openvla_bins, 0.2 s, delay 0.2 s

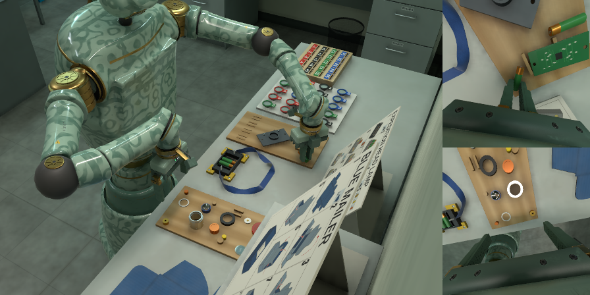R -137 99 1250, 1 73 68, -48 60 -64, 110. L 278 30 1465, 2 74 68, 93 -25 25, 13. Base. Camera 1049, -2 -73 -68

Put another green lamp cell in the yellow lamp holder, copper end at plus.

128 128 128 128 128 128 255 126 120 120 128 132 132 14 128 128 128
